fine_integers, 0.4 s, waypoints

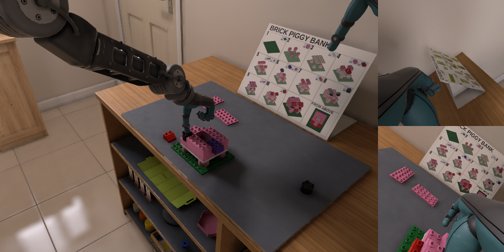R 99 -121 96, 0 5 -100, 1 100 5, 45, tips 14 3 124, 15 84 120, 6 43 74, -10 40 66. L 459 -29 406, 0 0 -100, -100 0 0, 96, tips 15 12 123, 21 -106 124, 4 -106 125, -13 -107 122. Base. Camera 680 -590 614, -66 49 -58, 60 80 -1
9949,-12058,9586,-162,-31359,-813,4502,1392,339,12440,1511,8358,11968,627,4326,7375,-988,4020,6586,45897,-2877,40588,22217,-22208,-6,9600,1510,1202,12308,2107,-10570,12422,399,-10624,12529,-1252,-10686,12156,0,0,0

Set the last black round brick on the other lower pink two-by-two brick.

10951,-11563,11586,-98,-31345,-1137,3735,1478,753,12326,1599,7571,10713,628,4327,7386,-989,4040,6545,45804,-2910,40612,22213,-22207,1,9600,1510,1202,12308,2107,-10570,12422,399,-10624,12529,-1252,-10686,12156,-43,-1,-1
